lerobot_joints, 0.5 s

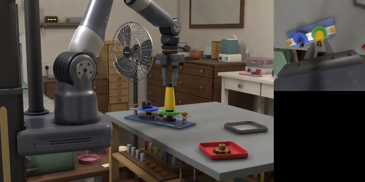R joints -23 32 87 0 60 -7, 471 179 172, 1 0 -100, 50 -86 0, 34. Torso joints 465. Base. Camera -138 -1289 389, 30 94 -16, 95 -30 -1
{"j1.pos": -23.5, "j2.pos": 31.8, "j3.pos": 87.3, "j4.pos": -0.1, "j5.pos": 60.5, "j6.pos": -6.6, "grip.pos": 31, "t1.pos": 465.1, "forward.pos": 0.0, "left.pos": 0.0, "turn_left.pos": 0.0}

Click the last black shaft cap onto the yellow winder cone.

{"j1.pos": -23.4, "j2.pos": 22.2, "j3.pos": 90.5, "j4.pos": -0.1, "j5.pos": 66.8, "j6.pos": -6.6, "grip.pos": 81, "t1.pos": 465.1, "forward.pos": 0.1, "left.pos": 0.0, "turn_left.pos": 0.0}
